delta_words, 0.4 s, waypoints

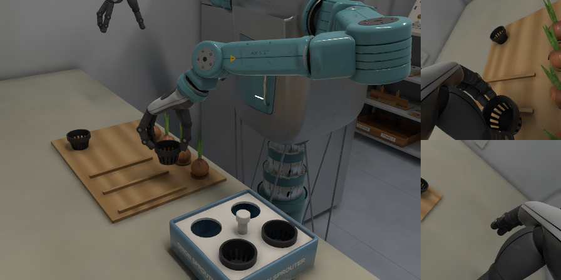R -261 230 1226, 0 100 0, -91 0 -42, 96, tips 15 -12 123, 21 106 124, 4 106 125. L -88 390 769, 0 100 0, 97 0 -24, 54, tips 15 -12 125, 21 -82 126, 4 -81 125. Base. Camera 1345, 0 44 90, 100 -1 0

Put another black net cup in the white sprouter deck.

R right 0 tipaway 0 L right 100 up 14 near 109 tipaway 0 close 15t501494499i500503500m500502499 B500500500
